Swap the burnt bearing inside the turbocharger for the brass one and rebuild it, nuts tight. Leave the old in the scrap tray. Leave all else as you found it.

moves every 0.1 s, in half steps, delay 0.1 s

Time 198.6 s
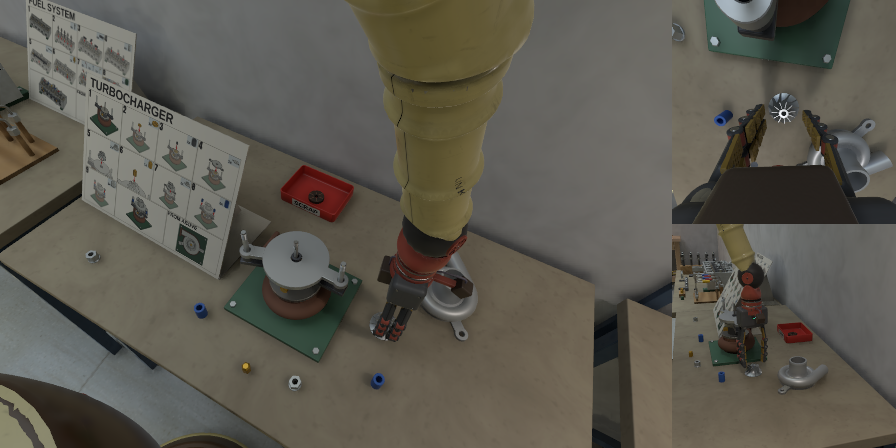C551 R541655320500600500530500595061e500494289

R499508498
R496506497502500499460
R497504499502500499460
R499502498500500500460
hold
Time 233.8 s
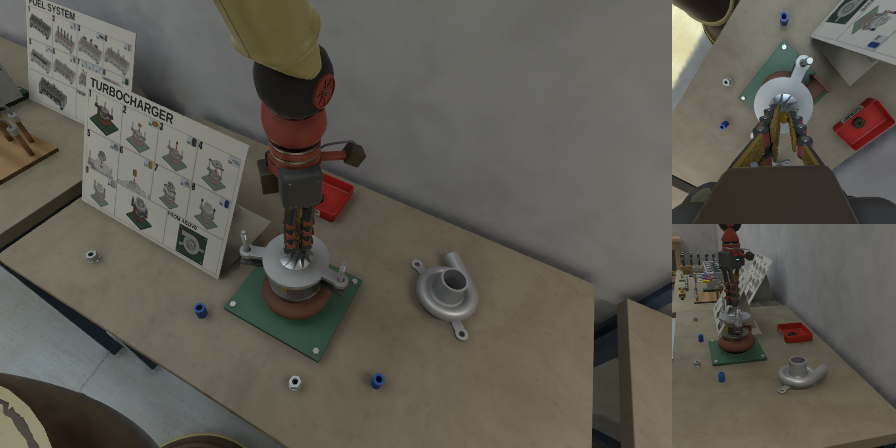C551 R495616335500600500477500597013e463457290

R499496498500604500500
R499496498500604500500
R499496498503604501500
R499496498502604499500
R499496498500606500500
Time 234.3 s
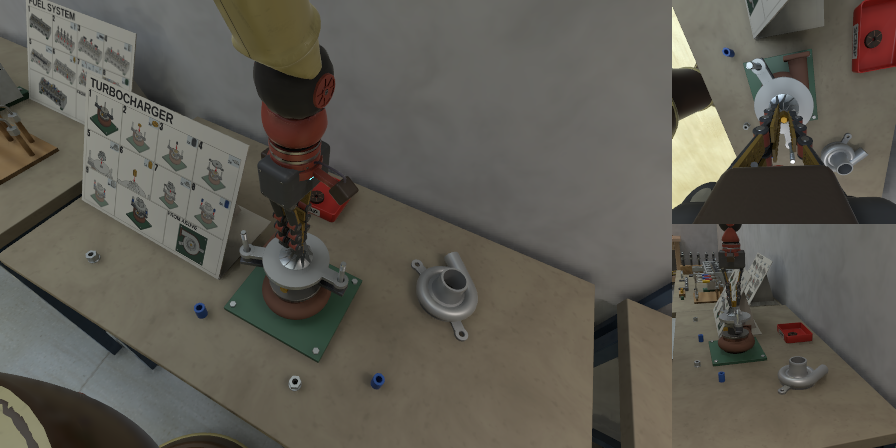C551 R495616335500600500566500575013e464458289

R499496498500606500500
R499496498501604502500
R499496498501604502500
R499496498500604500500
R497496499500604500500
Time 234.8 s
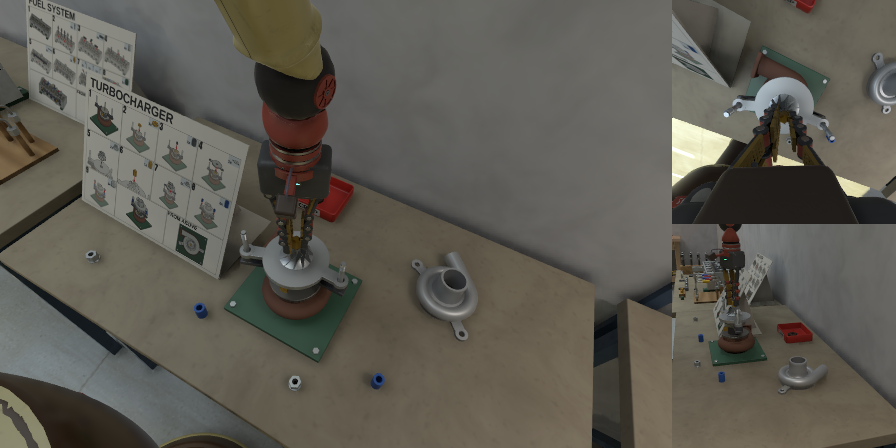C551 R495616335500600500599500488013e464458290

R497496499502606499500
R498496496502606499500
R499496498503604501500
R497496499501604502500
R497496499500604500500
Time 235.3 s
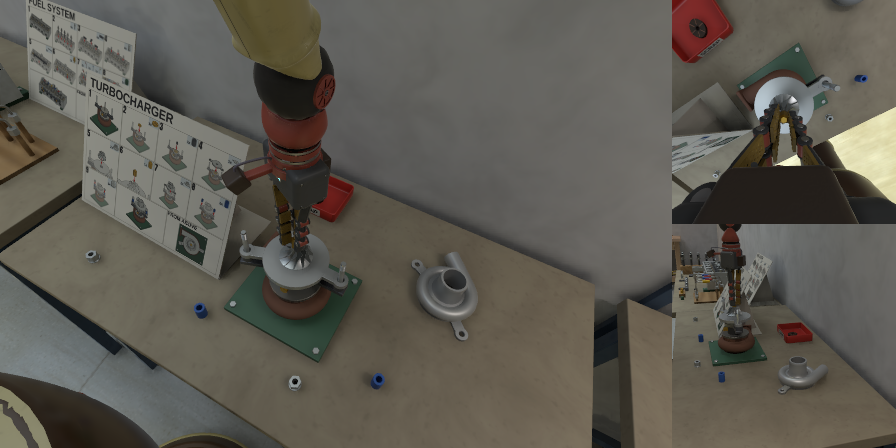C551 R495616335500600500547500412013e464458290

R497496499502606499500
R497496499502606499500
R497496499502604499500
R497496499502598499500
R497496499502568499500
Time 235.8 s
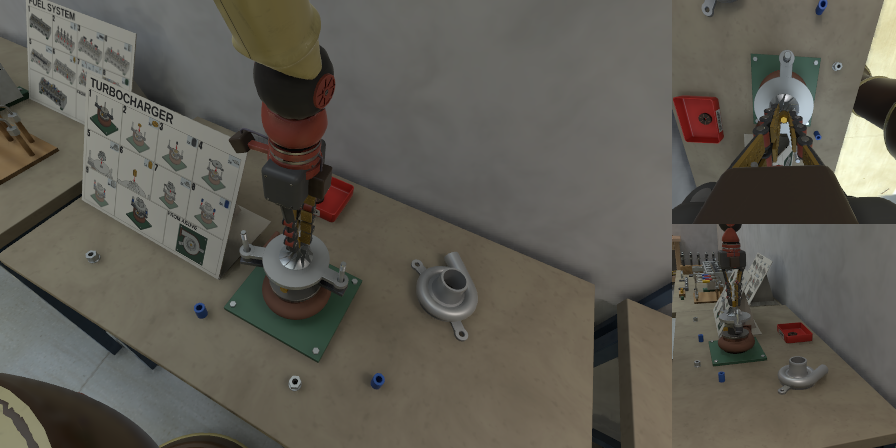C551 R495616335500600499463499407013e464458290

R499496498502536499493
R501496497502514499493
R499496498502504499493
hold
hold
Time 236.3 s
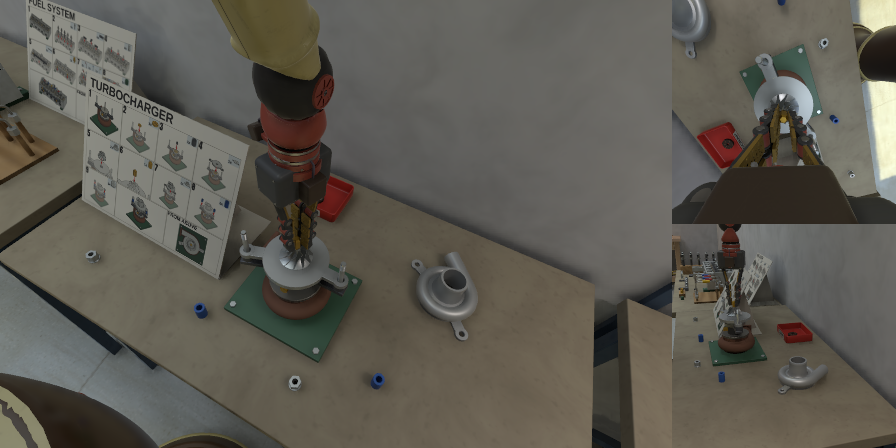C551 R495617335500600500428500431013e463458290

hold
hold
hold
hold
R499496498500500500515
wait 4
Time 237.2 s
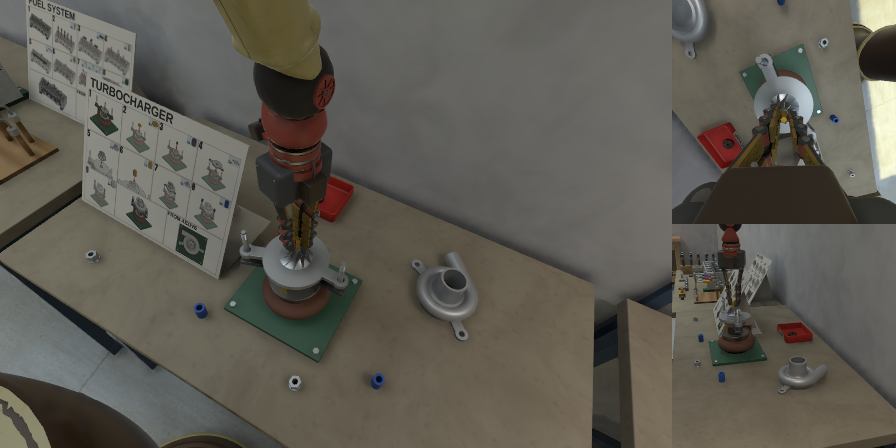C551 R495616335500600500427500431017e464458290

hold
hold
hold
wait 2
R499484498
R499468498500500500540
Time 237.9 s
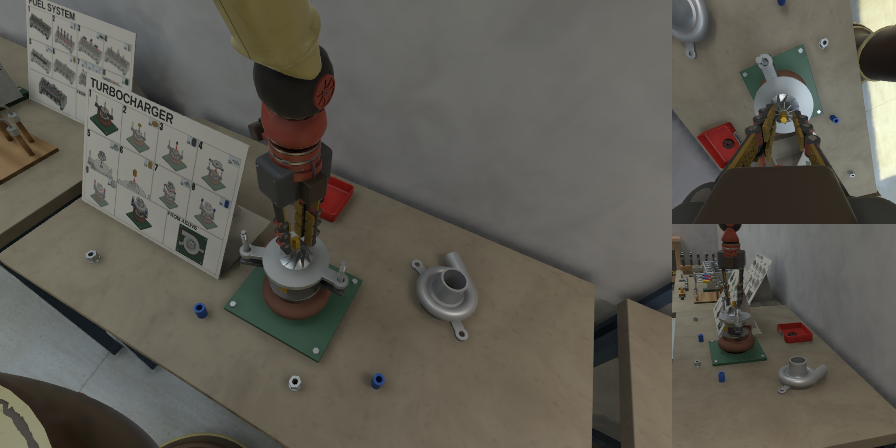C551 R495616335500600500427500431028e464458290

R504452498502496499540
R514448497500490500540
R542460499500478500540
R572480501500462500540
R593502502498448501540
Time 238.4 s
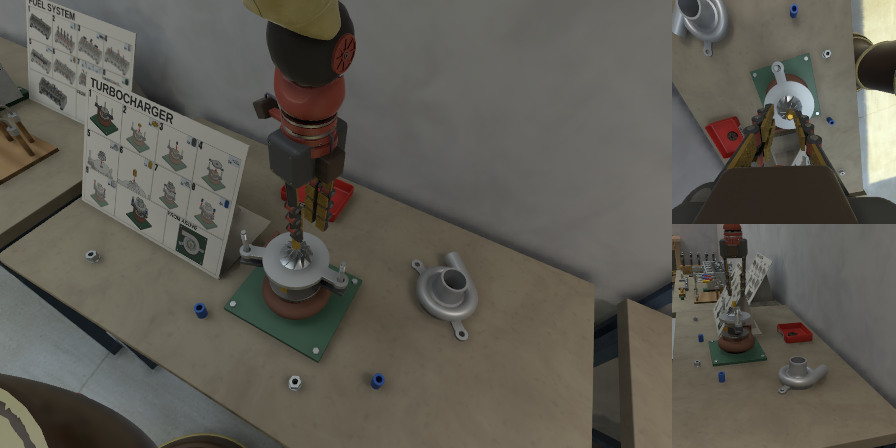C551 R499606335500600500434500425031e462452285

R602514502498438501540
R604522501499432498534
R601526500501430497500
R596532499501430497500
R597534500501430497500
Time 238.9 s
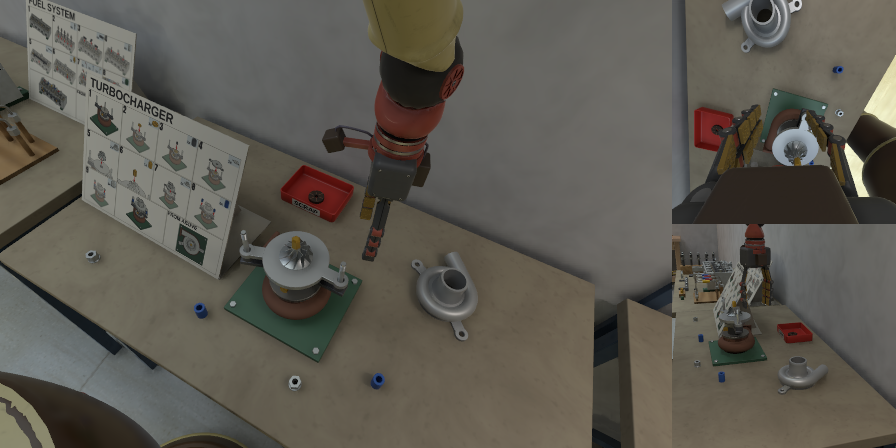C551 R529612336499600500490500400078e478462287

R595538501501430497500
R595540501501430497500
R593542502501430497500
R592546500501430497500
R589548499501432497500
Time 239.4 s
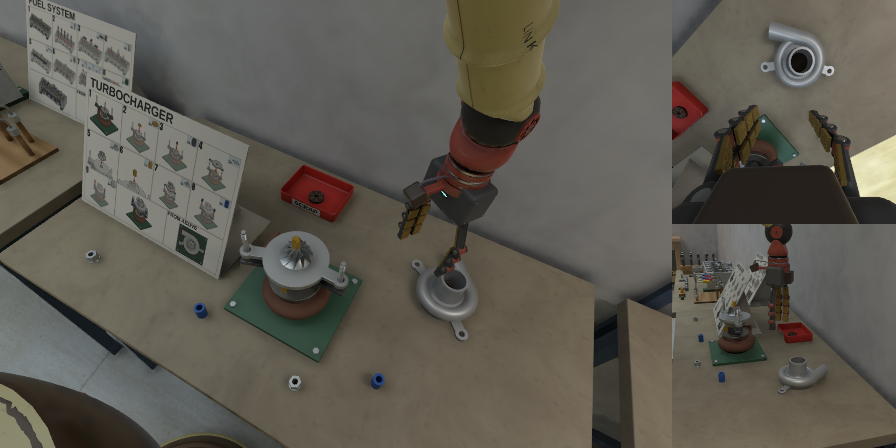C551 R552622337498600500547500412080e495479290

R583550500503432496500
R568544501502430495500
R550538501500430496500
R531526500501430497500
R515520499501432497500
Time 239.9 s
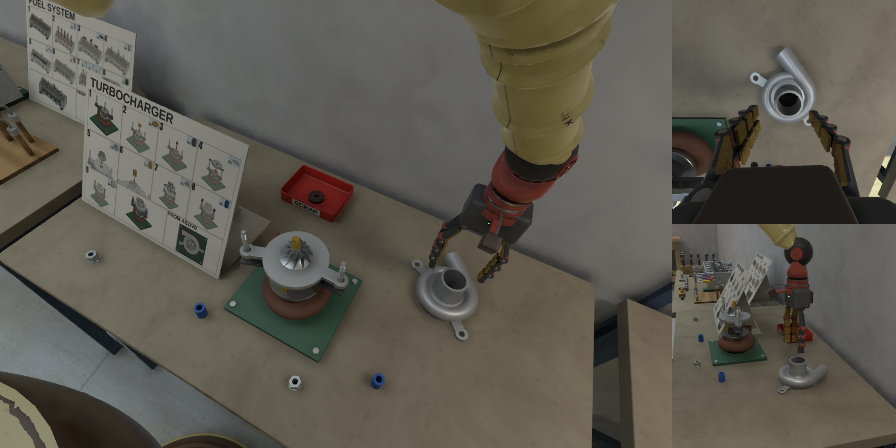C551 R574636338499600499593501464080e507498291

R506512499501438497500
R502508499501444497500
R502502499502460499500
R499502498502476499500
R499500498500488500500
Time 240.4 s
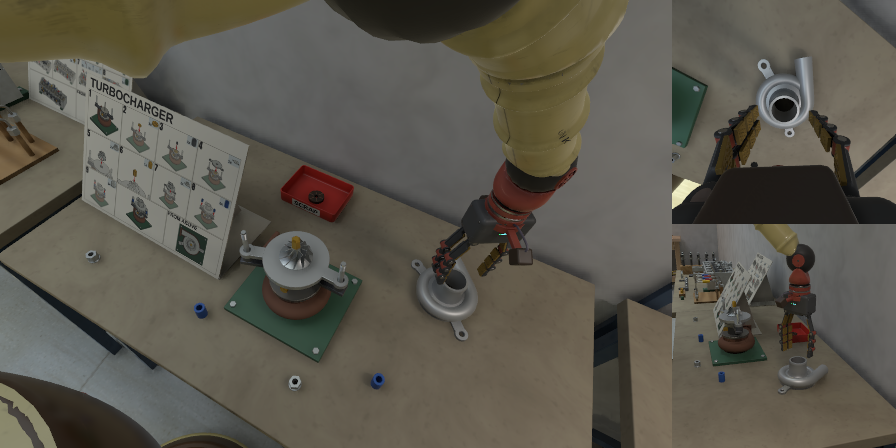C551 R576640338500600500600500510080e509503291

hold
hold
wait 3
R496494497
hold
hold
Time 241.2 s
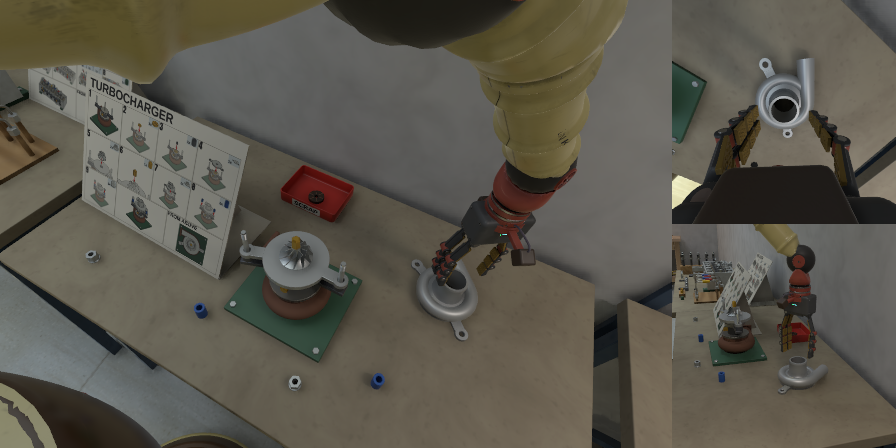C551 R576640338499600500599501515080e509503292

hold
R497506499
R497518499
R497528499
R500528500
R497524499
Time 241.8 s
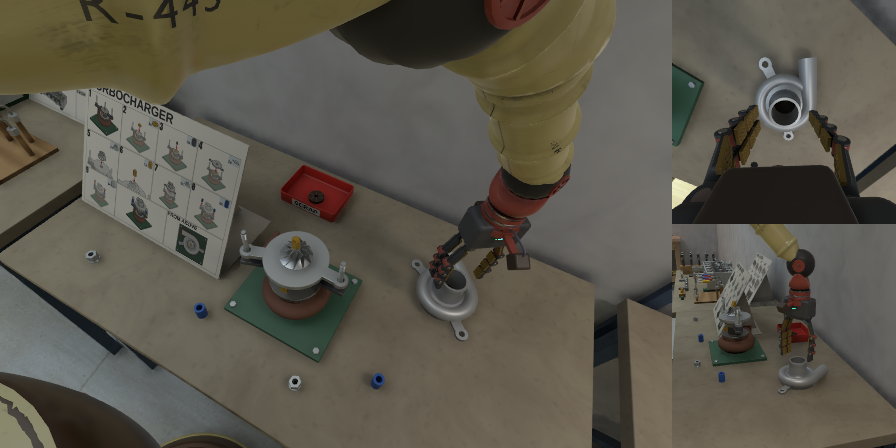C551 R576643338499600500599501515080e510506292

R496518497
R496508497
R498504496501500497460
R498502496502500499460
R497502499500500500460
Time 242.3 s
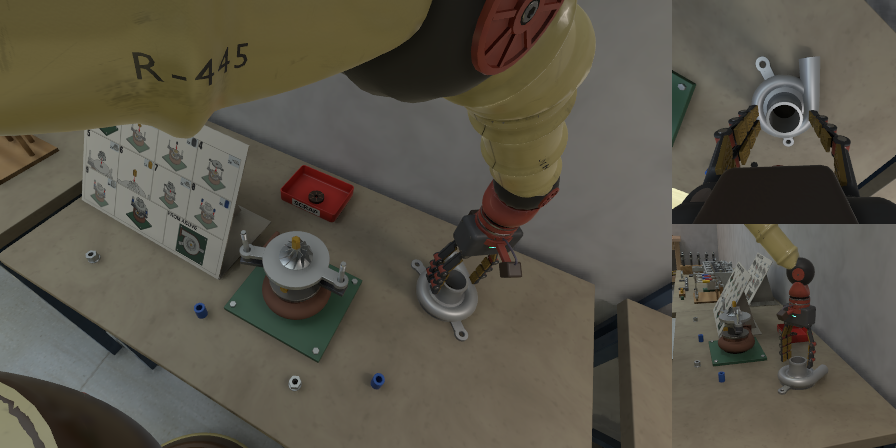C551 R576649338500600500599500515080e510510293

hold
hold
R499494498502500499460
R496494497500500500460
R496494497500500500460
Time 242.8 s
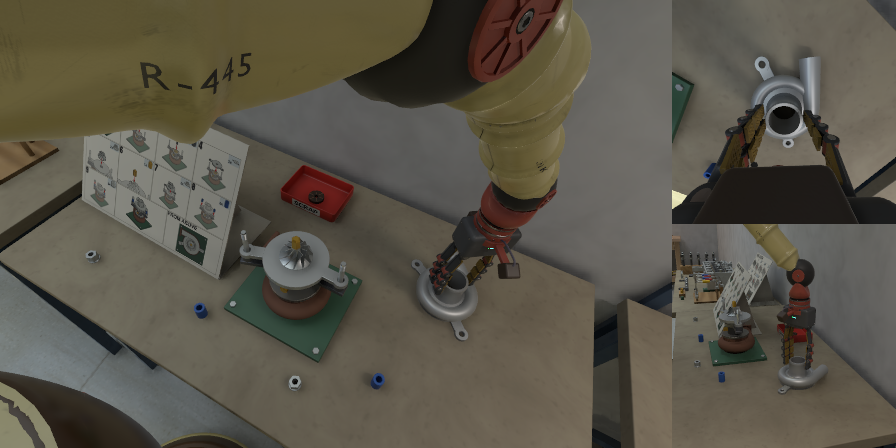C551 R576650338500600500599500515058e511511293

R496496497500500500490
R496496497500500500490
R496496497500500500490
hold
hold
R498482496
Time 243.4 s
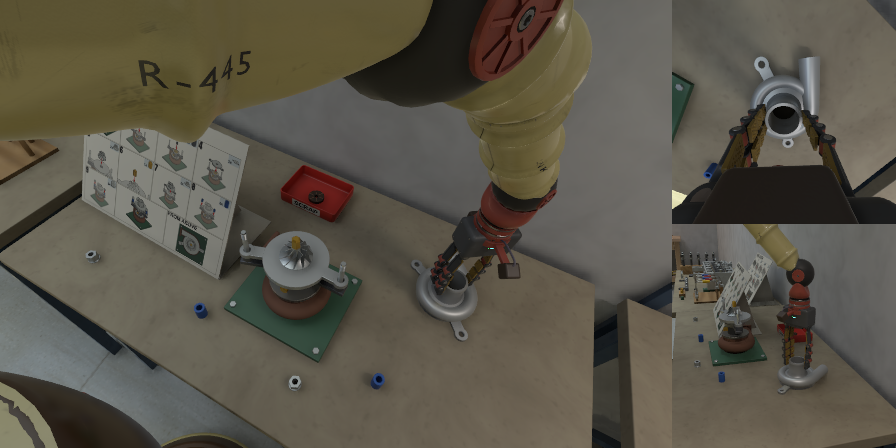C551 R576650338500600500599500515056e510511293

R496464497
R498430501502498499500
R494402501502496499500
R483384497499492498500
R471382497500486500500
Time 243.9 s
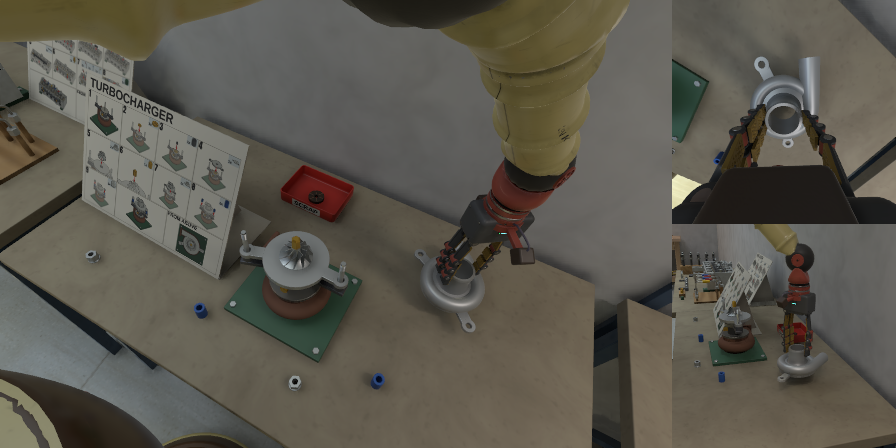C551 R575637338500600500599500517056e508501291

R461388498500482500500
R452396498500480500500
R440404497498480501500
R428410496498478501500
R418420497500478500500
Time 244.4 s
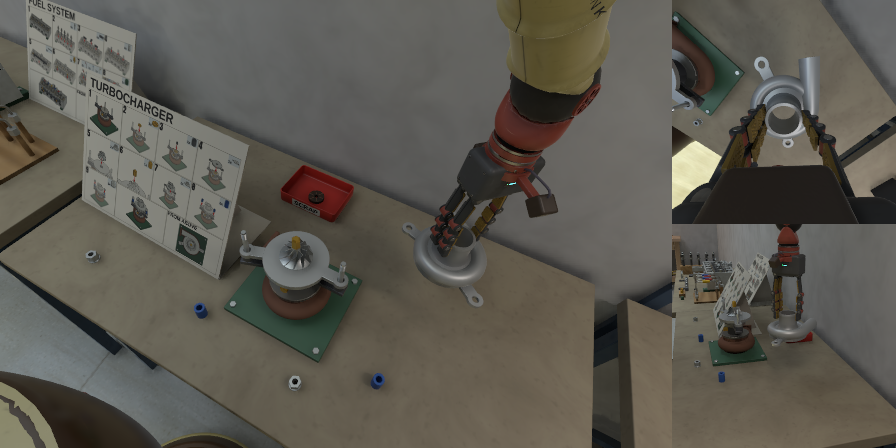C551 R562611337500600500594500534056e497477287

R412428495500478500500
R405436494498480501500
R401446494499480503500
R399454495501478502500
R396462494500478500500
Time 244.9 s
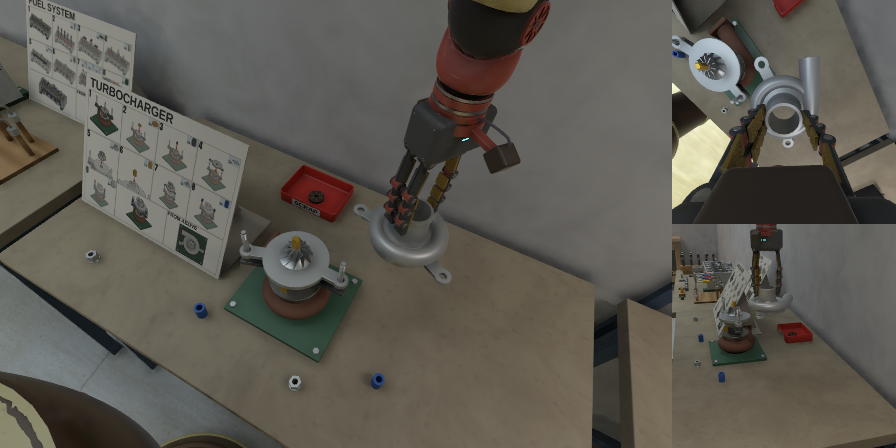C551 R541597337501600500587499550056e480458283

R394468495498478501500
R390472495499478503500
R393482496501478502500
R396488494500480500500
R411494493498480501500
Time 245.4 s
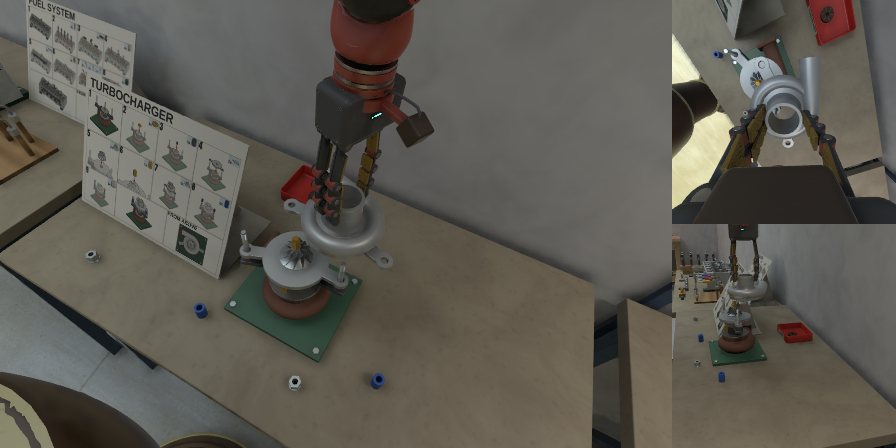C551 R510591335501600501574499568056e464447278

R431498497499478503500
R454500498501478502500
R470502498500480500500
R480500497500482500500
R485500497500482500500
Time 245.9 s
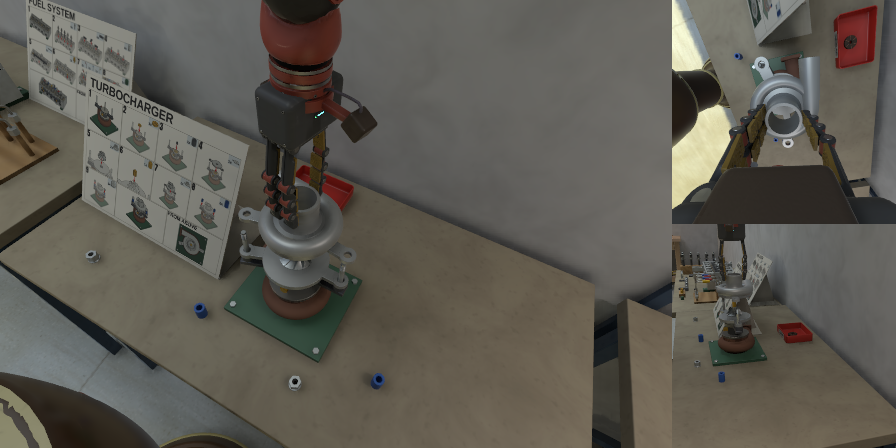C551 R496593335500600500559500580056e456445278

R490498498500486500500
hold
R497494499502498499500
hold
R498492496
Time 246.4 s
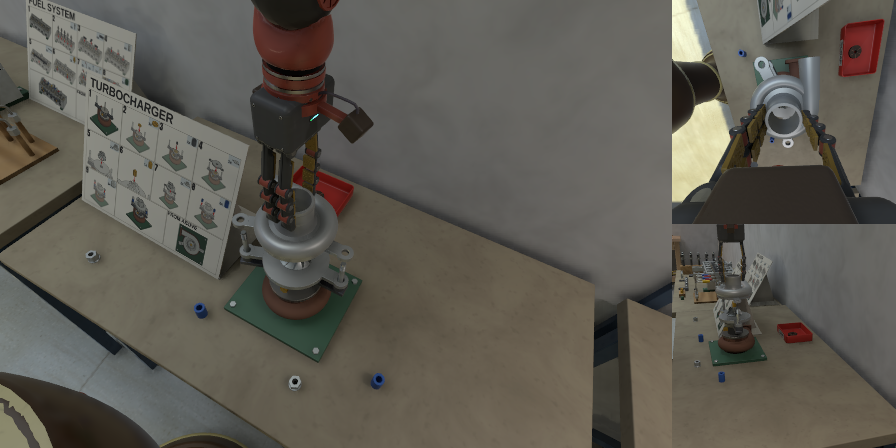C551 R495594335500600500553500585056e455445278

hold
R499494498
R497504499
R497516499
R498522496
R498518496
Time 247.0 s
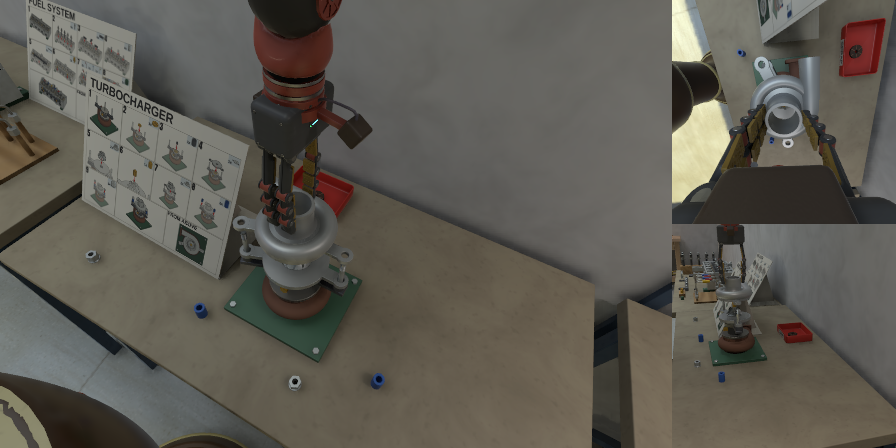C551 R495596335500600500553500585056e456446279

R498512496
R496506497
R497500499
R497496499
hold
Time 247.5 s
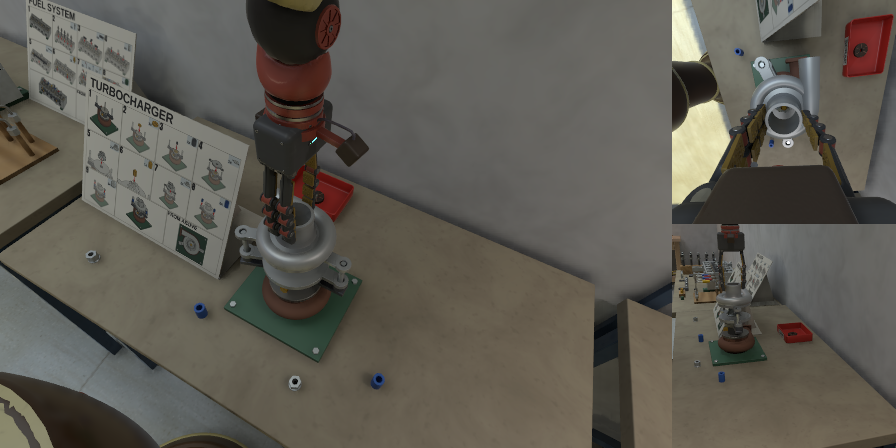C551 R495601335500600500553500585056e458449282

hold
R499492498
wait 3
R496502497
R496514497
R498528496500498500500
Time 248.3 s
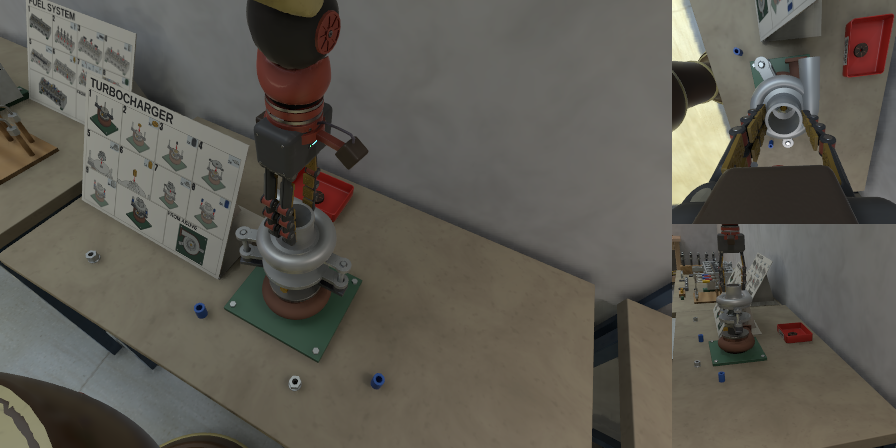C551 R495603335500600500553500585056e458449282

R499534498
R498530496
R496518497
R496508497
R496502497
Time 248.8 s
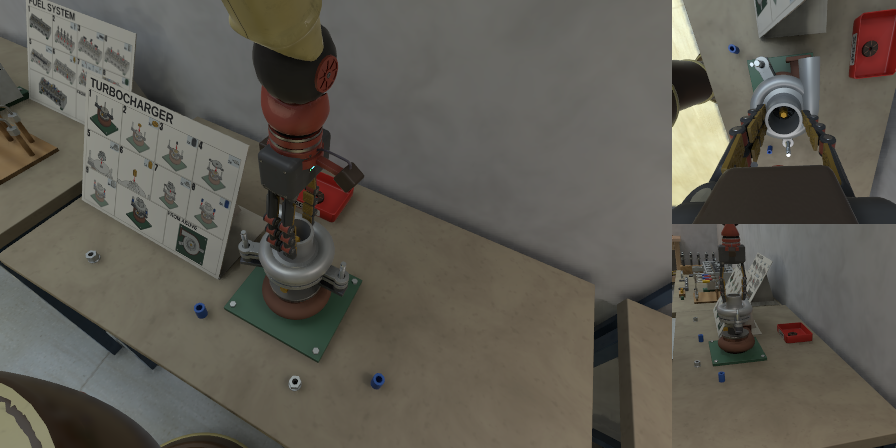C551 R495612335500600500552500585056e462455287

hold
hold
hold
R499496498500500500523
hold
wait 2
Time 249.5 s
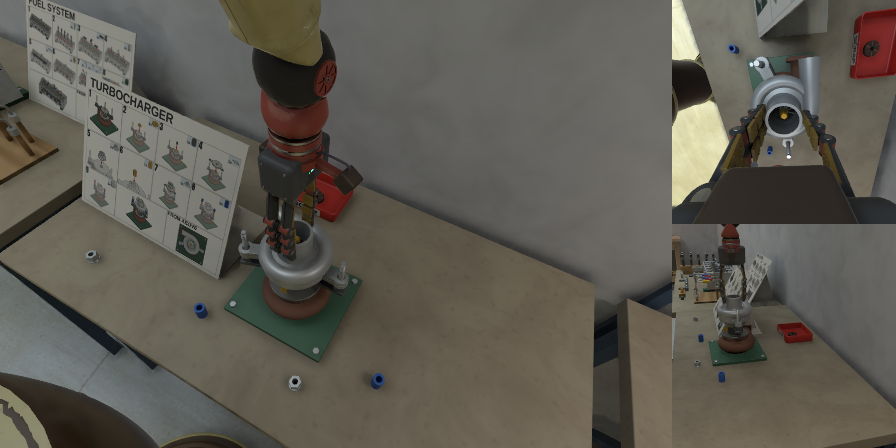C551 R495613335500600500552500585056e462456288

hold
hold
R496496497
hold
hold
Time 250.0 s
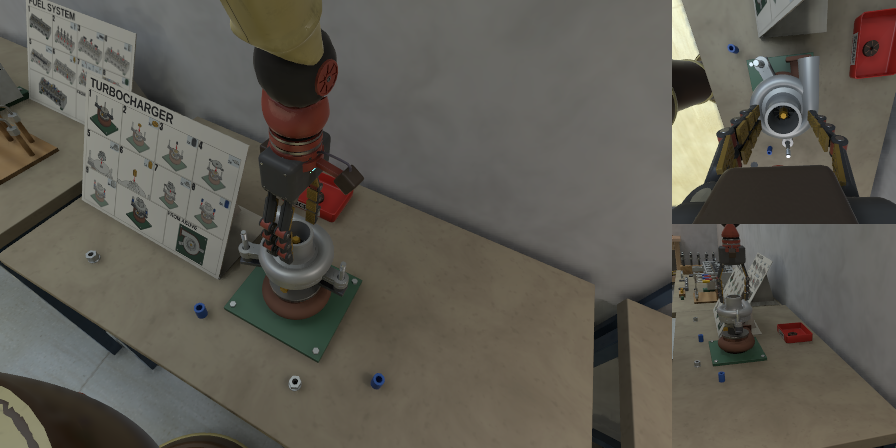C551 R495613335500600500552500585080e462455288

hold
R496484497
R498468496500500500460
R504450491502500499460
R513446482500500500460
R531460460500498500500
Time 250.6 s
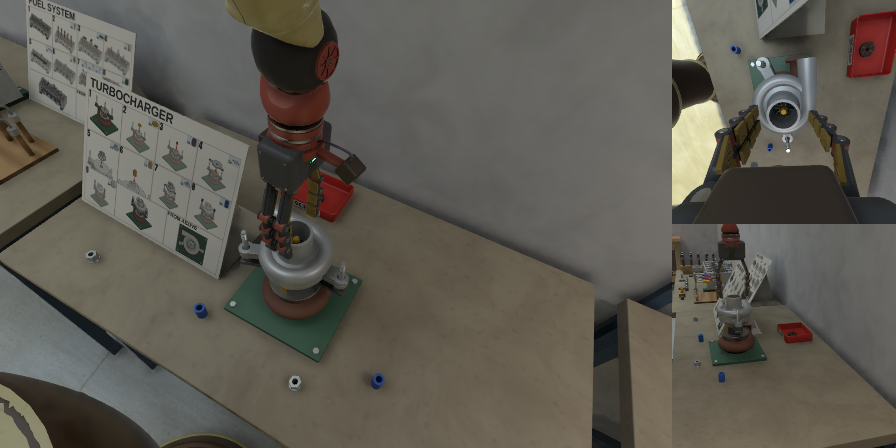C551 R496607335500600500552500585079e460452284

R551484441500496500462
R562510428498494501500
R568528425497492499500
R566544426499492498500
R562550428499492498500
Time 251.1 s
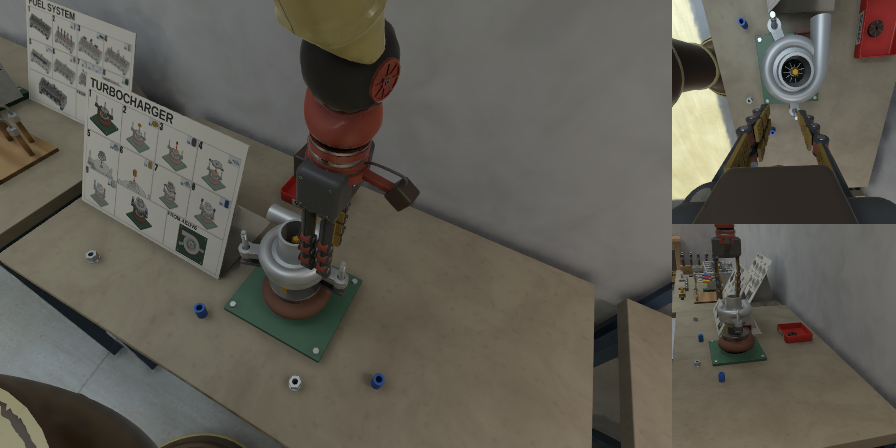C551 R507604322499600500549500587044e467450276

R558558428499494498500
R556562433499494498500
R551572436499492498500
R548578444498492496500
R542586450498492496500
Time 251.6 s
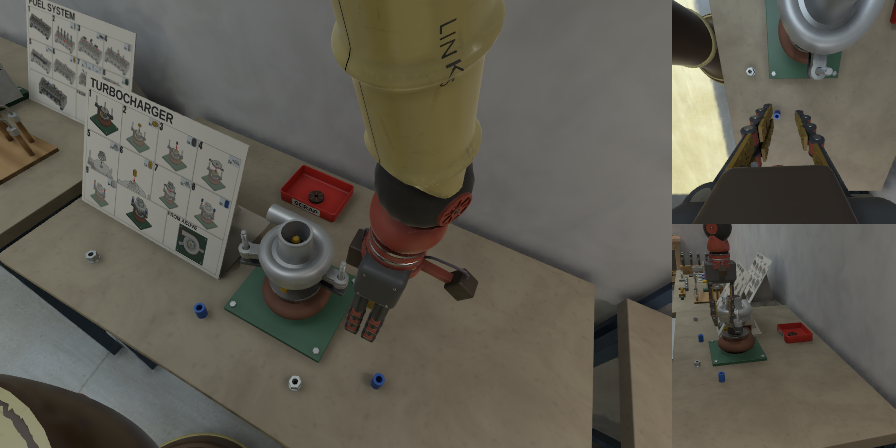C551 R524620304499600500543500590036e483461273

R535588458499492498500
R524582468499494498500
R516568478501494497500
R507550487501492497500
R501534493501492497500
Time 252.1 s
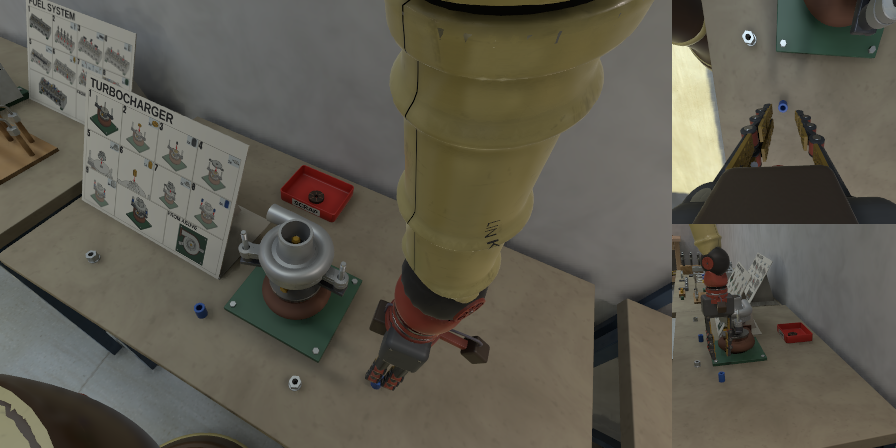C551 R534644293499600500536500593036e498478272

R499520498501494497500
R497512499499494498500
R499508498
R499504498
R499500498502498499500
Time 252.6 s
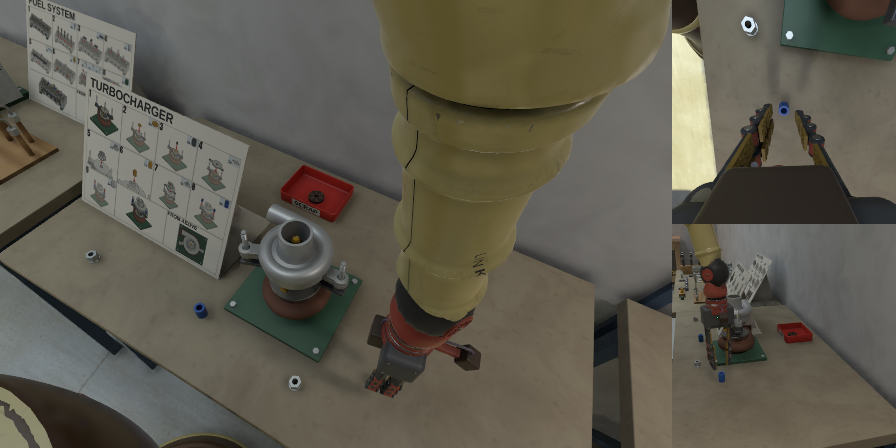C551 R534650292500600500531500595036e500484274

hold
R496496497500500500500
hold
hold
hold
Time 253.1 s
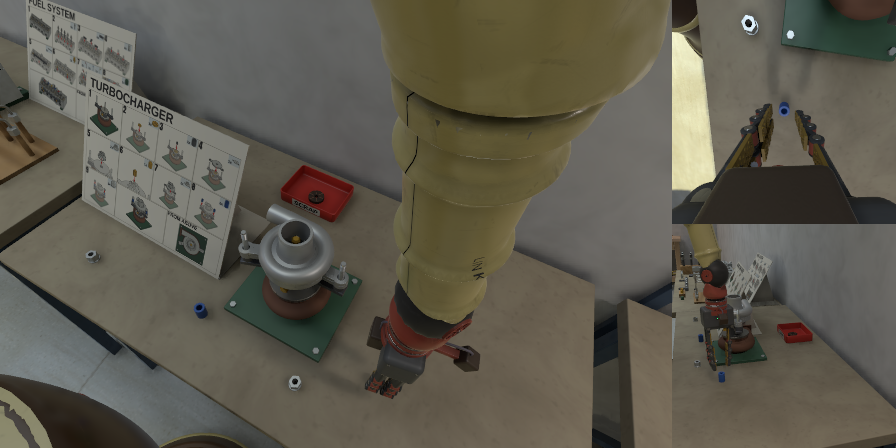C551 R534651292500600500530500595036e500484273

hold
R499496498
R500496500
hold
R499498498
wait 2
